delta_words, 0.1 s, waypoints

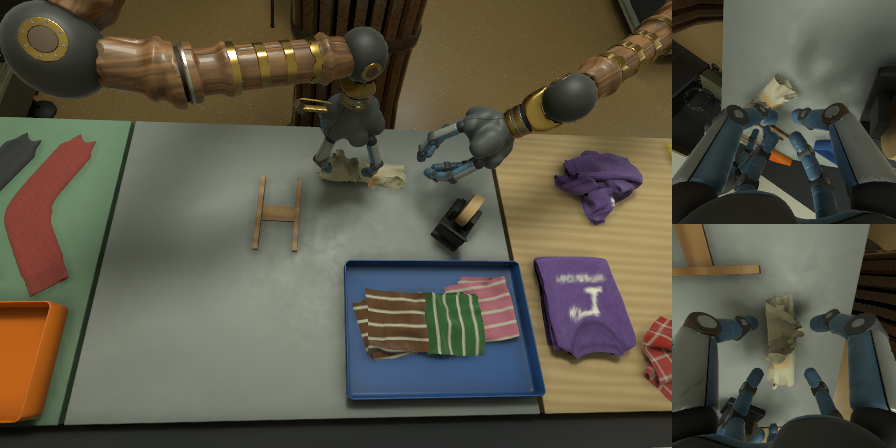R 77 716 471, 1 100 0, 75 -1 66, 104, tips 0 -62 179, 62 0 179, 0 62 179, -62 0 179. L 265 690 438, -63 78 0, 77 63 -11, 33, tips 0 27 179, 26 0 179, 0 -26 178, -25 0 178. Base. Camera 800, 6 93 37, 100 -7 0

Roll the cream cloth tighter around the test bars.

R away 1 tipaway 0 open 1t500500500i499500500m500500500r500500500 L left 3 down 2 away 6 tipnear 2 cw 3 open 21t500512500i514500500m500486501r486500500 B500501500
